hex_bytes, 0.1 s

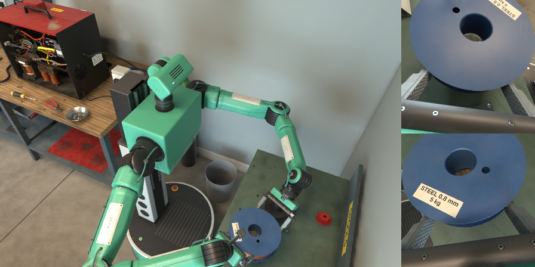R 143 1073 489, 50 74 45, 66 1 -75, 110. L 274 1077 603, -53 73 -43, -65 -2 76, 110. Base. Camera 1204, 0 70 71, 100 0 0

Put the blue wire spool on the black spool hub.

8798387B386D80078E00085B83478586980078900F800800800
